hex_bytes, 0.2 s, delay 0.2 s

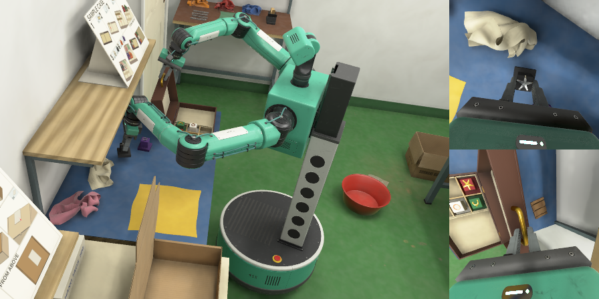R -158 976 1773, -35 94 2, -93 -35 5, 16. L -277 1149 1459, -24 97 -6, -27 -1 96, 33. Base. Camera 2007, 8 61 79, 99 -13 0

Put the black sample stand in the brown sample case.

800800800800800800DB472F7C37A979A800981C9A800800800
